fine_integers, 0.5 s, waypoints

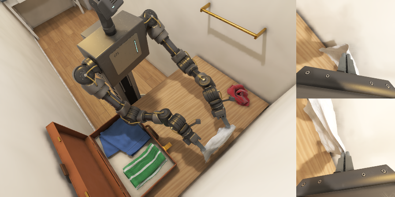R 752 -109 1002, 83 1 -55, 55 -18 82, 2. L 789 93 993, 79 -25 -56, 24 -71 66, 2. Base. Camera 749 -359 1927, -41 28 -87, 74 66 -14
75199,-10883,100206,17881,15071,9729,214,78862,9313,99261,22626,7252,10358,209,0,0,0

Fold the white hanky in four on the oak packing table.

69773,-10022,98312,18533,15689,9208,275,73721,10135,97559,23271,7510,9510,275,3,0,1
